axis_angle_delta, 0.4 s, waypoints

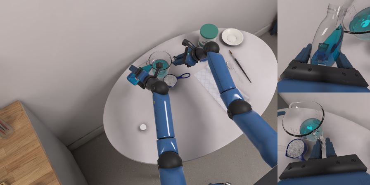R 795 -286 818, 53 47 -71, 67 -74 1, 18. L 821 -66 872, 84 2 -54, -49 -40 -77, 76. Camera 165 261 2114, 40 -20 -89, -54 -84 -6

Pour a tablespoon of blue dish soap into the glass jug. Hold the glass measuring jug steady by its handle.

right position: 0.0 0.0 0.0; rotation: 0.78 0.50 0.38 0.8; gripper: 1.3
left position: -1.9 1.2 -1.1; rotation: -1.00 -0.05 0.06 17.2; gripper: 6.6
